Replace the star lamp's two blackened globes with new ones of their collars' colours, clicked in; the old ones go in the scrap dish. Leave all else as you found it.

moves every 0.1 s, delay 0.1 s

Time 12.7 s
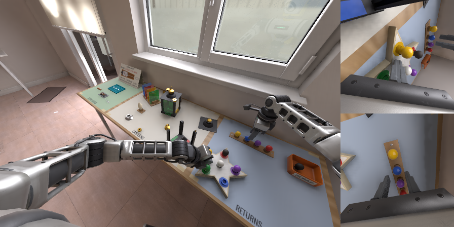C543 R610629344500600500561500579041e605565273 L551635313571569514568427507000e441587299

hold
hold
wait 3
R501510500
R501518500
R501521501
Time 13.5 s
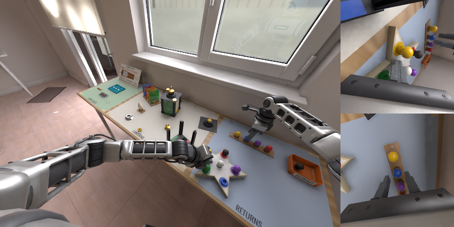C543 R610630345500600500561500579041e604566274 L551635313571569514569428507000e441587299

R501518501
R501513500
R501508501
hold
R500502501
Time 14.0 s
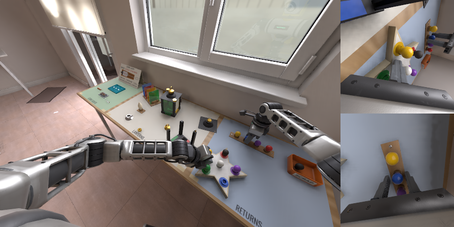C543 R610638345500600500561500579041e601568275 L551635313571569514569428507000e441587299

hold
R501502501500500500460
hold
hold
hold
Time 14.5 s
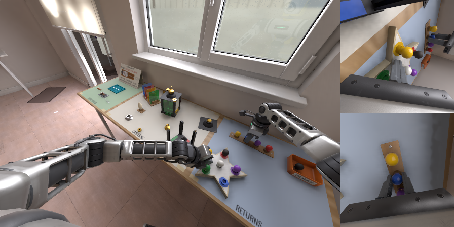C543 R610638345500600500561500580026e601568275 L551635313571569514569428507000e441587299

R501496500
R501488500
R499476499
R495464495e519488491
R487466486
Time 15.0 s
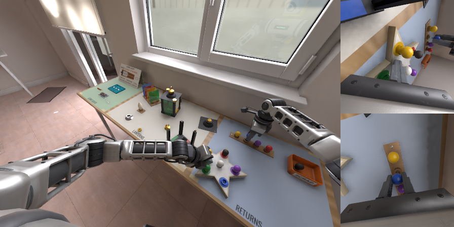C543 R609630344500600501561499580026e604567273 L551635313571569514569428507000e441587299

R475480473
R466492464
R463497461
R463498462
R463499462
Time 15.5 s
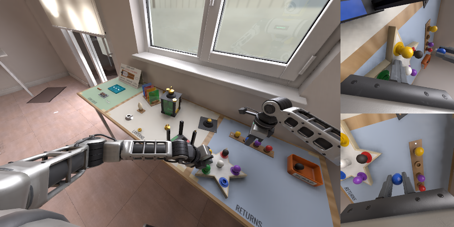C543 R594621328501600501561499580026e615567260 L551635313571569514569428507000e441587299

R463500461
R463500461
R462499462
R462499462
R463501462
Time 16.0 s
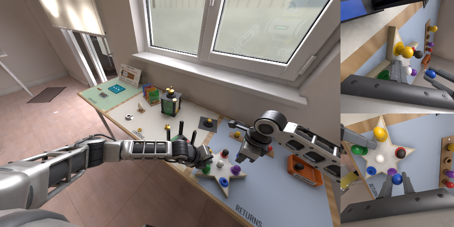C543 R574620307501600501561499580026e618570251 L551635313571569514569428507000e441587299

R465504463
R472509470
R483515482
R492515493
hold
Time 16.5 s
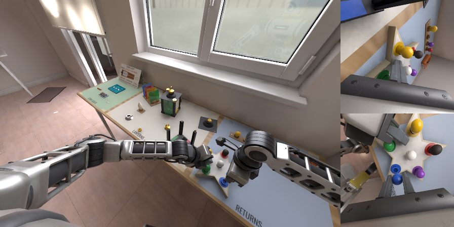C543 R559624291500600500560500580026e616575248 L551635313571569514569428507000e441587299

hold
hold
R501501501
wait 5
R501500501
hold
hold
hold
R501509501
R501516500
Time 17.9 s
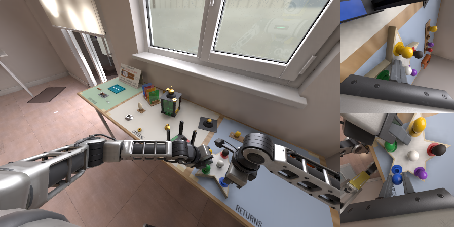C543 R559625291500600500561500580026e616576247 L551635313571569514569428507000e441587299

R501518500
R500515500
R500512501
R500510501
R501509501
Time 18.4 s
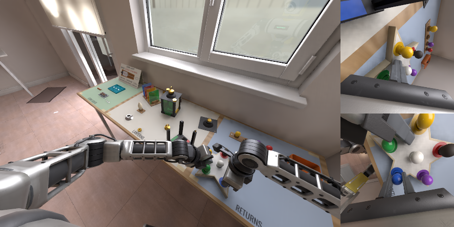C543 R559632291500600500561500580026e615578246 L551635313571569514569428507000e441587299

R501509501
R501510501e501499500
R501512501
R501512501
hold
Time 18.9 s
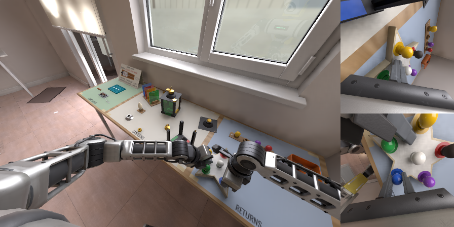C543 R559634291500600500560500580026e615578247 L551635313571569514569427507000e441588299

hold
R501507501
R501503501
R501500501
R501499501
R501498501
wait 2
R501499501 L498515500
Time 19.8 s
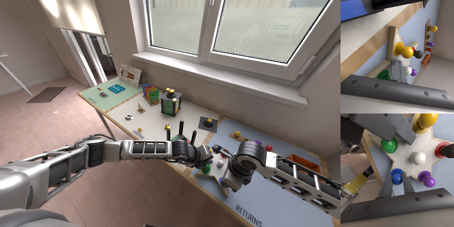C543 R559634291500600500561500580026e615578246 L551635313571569514569428507000e440587299

R501500501500500500515
hold
hold
hold
R501500501
R501492501
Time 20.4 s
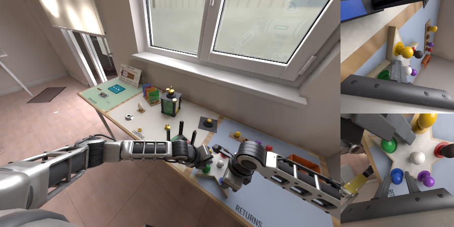C543 R559633291500600500561500580041e615578246 L551635313571569514568427507000e441587299

R501482502
R504475512
R509474524
R513484537
R516496545
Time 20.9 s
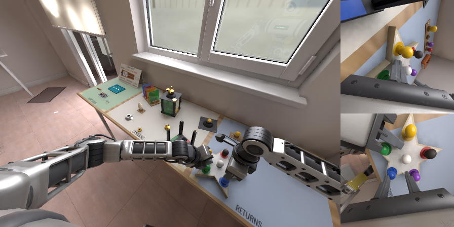C543 R561622298500600500560500580041e616574250 L551635313571569514568427507000e441588299

R518502549
R517503547
R513506536
R509508523
R505507511
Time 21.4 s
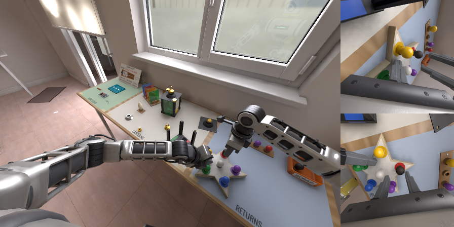C543 R569624320500600500561500580041e611573261 L551635313571569514568427507000e441588299

hold
hold
hold
hold
R500509501
R500517501
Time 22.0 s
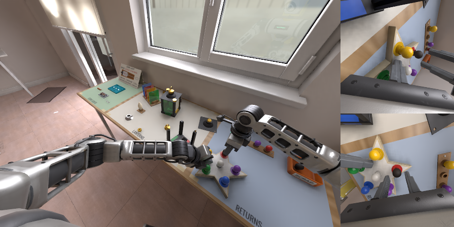C543 R570625321500600500560500580041e610573262 L551635313571569514568427507000e440588299

R500520501
R500518501
R500513501
R500508500
hold
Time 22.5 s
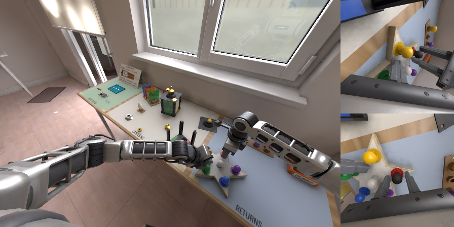C543 R569633321500600500560500580041e608576261 L551635313571569514568427507000e440588299

hold
R501501501500500500460
hold
hold
hold
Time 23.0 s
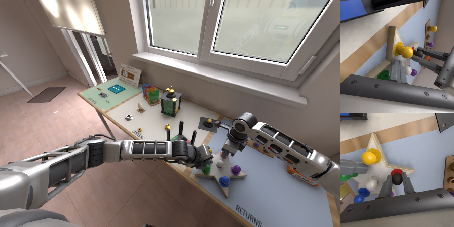C543 R569633321500600500560500580026e608576261 L551635313571569514568427507000e440588299

hold
R502499502
R504497502
R505494503
R505494503
R505493503
R503492502
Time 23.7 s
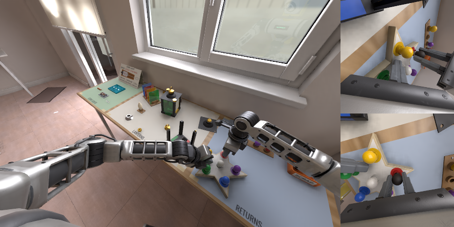C543 R570631322500600500560500580026e609575261 L551635313571569514568427507000e441588299

R501486501
R504481500499500500500
R519480497497500500500
R535483493496500500500
R546490491497500500500
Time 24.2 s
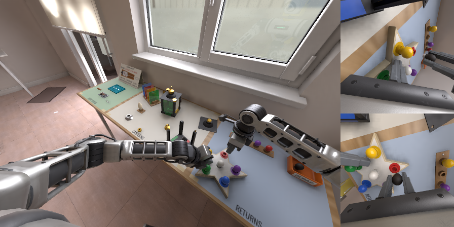C543 R574623321500600499560501580026e612572261 L551635313572568514568427507000e441588299

R550498490497500500500
R551502490496500499500
R551503490496500499500
R552502490497500499500
R552502490497500500500
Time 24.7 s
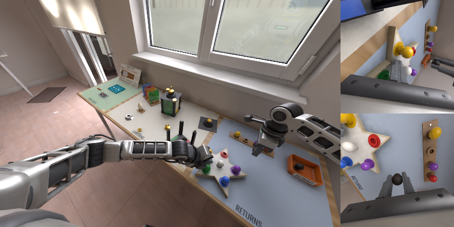C543 R600621316501600493560505579026e621565251 L551635313571569514568427507000e440588299

R552502490496500500500
R551502490496500499500
R552502490497500499500
R552502490497500499500
R552502490497500499500
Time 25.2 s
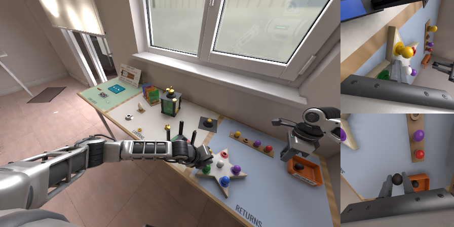C543 R627621310501599487560510579026e625561246 L551635313571569514568427507000e440588299

R551503490496500499500
R550505490496500499500
R545508491497500499500
R533512494498500499500
R519515497
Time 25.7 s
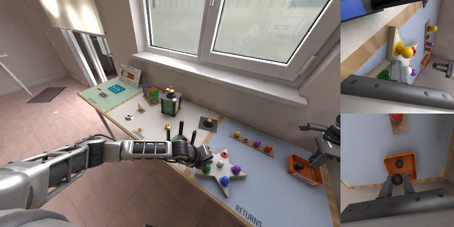C543 R654623304502598481561514578026e624559250 L551635313571569514568427507000e440588299

R508511500
R503504501
hold
hold
hold
hold
